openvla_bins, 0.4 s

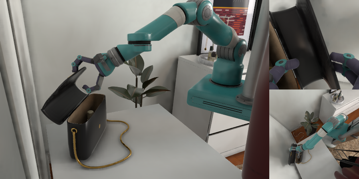R -179 -30 676, -86 51 6, -51 -86 7, 47, tips 0 -31 108, 10 30 109, -10 32 110. Camera 449, 3 -92 -39

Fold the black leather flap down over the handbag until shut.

183 148 122 126 143 107 112 128 128 128 128 128 128 128 127 127
